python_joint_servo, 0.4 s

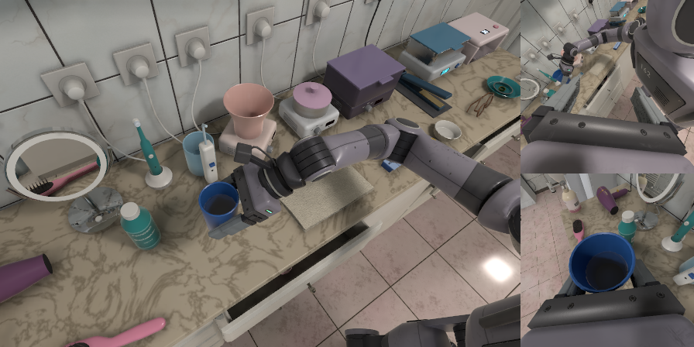R joints 50 61 -35 109 -122 61 23, 571 -323 193, 79 20 -57, 25 -97 0, 68. L joints 98 38 -43 106 133 -79 138, 295 57 446, -15 -84 -52, -80 41 -43, 94. Torso joints 330. Camera 507 -63 701, -3 -57 -82, -100 0 4
right.servo_j([0.880, 1.069, -0.614, 1.894, -2.132, 1.073, 0.401])
right.gripper.move(0.068)
left.servo_j([1.716, 0.657, -0.746, 1.857, 2.315, -1.376, 2.412])
left.gripper.move(0.094)
torso.move(0.330)

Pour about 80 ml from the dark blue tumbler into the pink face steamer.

right.servo_j([0.803, 1.309, -0.501, 1.938, -2.071, 1.080, 0.535])
right.gripper.move(0.063)
